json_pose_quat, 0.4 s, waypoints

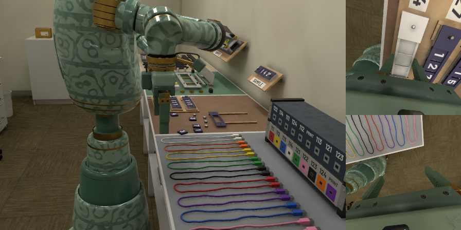R 159 -580 289, 0 0 -100, 0 -100 0, 110. L 268 367 32, -4 3 -100, 100 -1 -4, 48. Base. Camera 74 -1277 557, 15 93 -34, 99 -15 3
{"right": {"position": [0.159, -0.580, 0.289], "rotation": [0.000, -1.000, 0.000, -0.002], "gripper": 0.110}, "left": {"position": [0.268, 0.367, 0.032], "rotation": [0.025, -0.709, -0.705, 0.006], "gripper": 0.048}, "base": [0.000, 0.000, 0.000]}

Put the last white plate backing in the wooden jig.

{"left": {"position": [0.269, 0.366, 0.025], "rotation": [0.022, -0.709, -0.705, 0.005], "gripper": 0.039}}
